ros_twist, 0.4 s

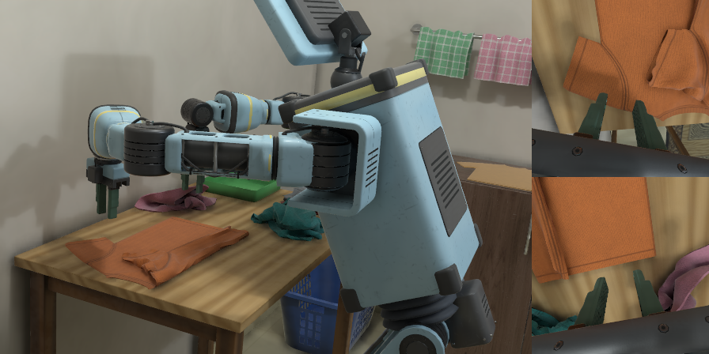R 562 -159 909, 1 0 -100, 100 -2 1, 34. L 612 163 913, 0 0 -100, -94 34 0, 34. Base. Camera -351 1506 1461, 37 -89 -26, -91 -40 8

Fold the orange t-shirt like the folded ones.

right_twist: {linear: {x: 0.000, y: 0.000, z: 0.000}, angular: {x: 0.00, y: 0.00, z: 0.00}}
right_gripper: {position: 0.034}
left_twist: {linear: {x: 0.000, y: 0.000, z: 0.000}, angular: {x: 0.00, y: 0.00, z: 0.00}}
left_gripper: {position: 0.034}
cmd_vel: {linear: {x: 0.043, y: 0.000}, angular: {z: 0.000}}
